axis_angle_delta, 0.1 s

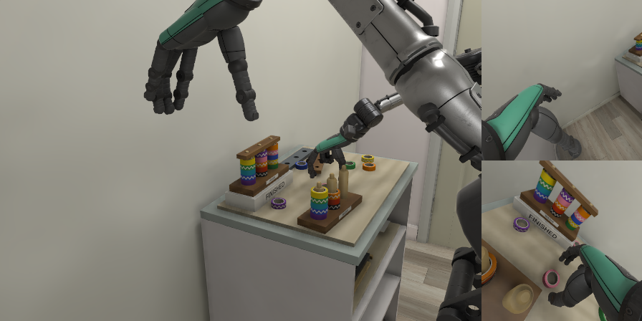R 504 -211 62, -1 0 -100, 100 5 -1, 68, tips 15 5 124, 24 88 125, 6 88 125, -10 40 66, -21 39 60. L 405 437 422, 0 0 -100, -100 0 0, 96, tips 15 12 123, 21 -106 124, 4 -106 125, -13 -107 122, -28 -104 102. Base. Camera 105 811 532, 53 -77 -36, -83 -55 -5

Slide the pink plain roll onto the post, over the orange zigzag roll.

right position: -0.1 0.1 -0.4; gripper: 6.1; thumb: 0.0 0.6 0.0; index: 0.0 -0.6 0.0; middle: 0.0 -0.5 0.0; ring: 0.0 0.0 0.0; little: 0.0 0.1 -0.1
left position: 0.0 0.0 0.0
base: 0.0 0.0 0.0
